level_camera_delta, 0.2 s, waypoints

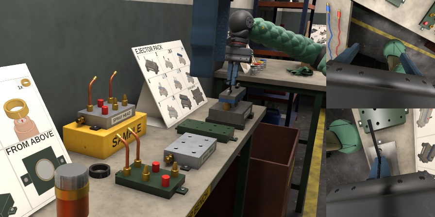R 252 244 1192, -11 97 -22, -90 0 43, 5. L 55 51 382, 0 100 0, 27 0 96, 110. Camera 403, 1 28 96, 100 -4 0

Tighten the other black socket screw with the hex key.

R498502497514500493495 L500500501500500500500
